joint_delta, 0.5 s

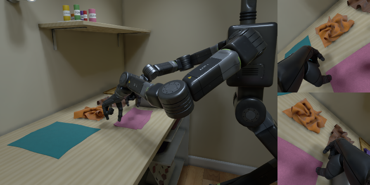R joints 70 17 -84 82 35 -70 72, 571 -13 835, 0 4 -100, 100 0 0, 31, tips 15 15 124, 15 79 125, 6 44 72, -10 41 63, -22 40 57. L joints 52 42 -57 92 38 -65 44, 572 225 836, 0 -3 -100, -100 1 0, 31, tips 15 -15 124, 15 -79 126, 6 -43 73, -10 -41 63, -22 -39 58. Torso joints 295. Base. Camera 100 1043 1191, 37 -90 -24, -93 -37 -2

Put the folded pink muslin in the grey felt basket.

R532532501518581569363501t500499500i500500500m500500502r500499502l500500502 L524533498532589517366501t500500500i500500500m500500500r500500503l500500501 B500500500
